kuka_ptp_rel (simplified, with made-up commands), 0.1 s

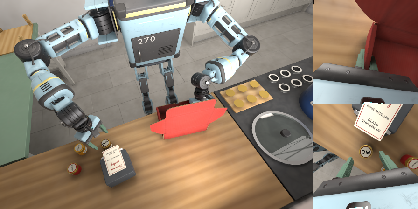R joints 115 64 -113 94 97 -62 -25, 507 -384 924, 12 17 -98, 79 -61 0, 76. L joints 78 36 -84 109 35 -78 75, 510 131 864, 50 -2 -86, -4 -100 0, 9. Torso joints 471. Base. Camera 866 -160 1629, -55 9 -83, 25 97 -6

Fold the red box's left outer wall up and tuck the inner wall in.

R: PTP_REL {A1 -1.79, A2 -0.72, A3 -0.09, A4 -0.75, A5 -0.70, A6 1.76, A7 0.60}
L: GRIP(7.1)
